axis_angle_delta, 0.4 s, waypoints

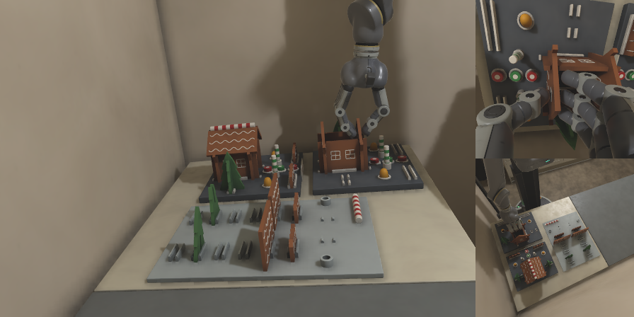R 437 -314 119, 15 -2 -99, 98 -10 15, 12, tips 0 -20 176, 30 18 178, 0 16 178, -30 17 178. Base. Camera 650 856 446, 9 -95 -30, -99 -5 -13

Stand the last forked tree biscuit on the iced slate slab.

position: 1.0 0.6 6.1; gripper: 1.3; thumb: 0.0 0.0 -0.1; middle: 0.0 0.1 -0.1; ring: 0.0 -0.1 0.0
base: 0.0 0.0 0.0
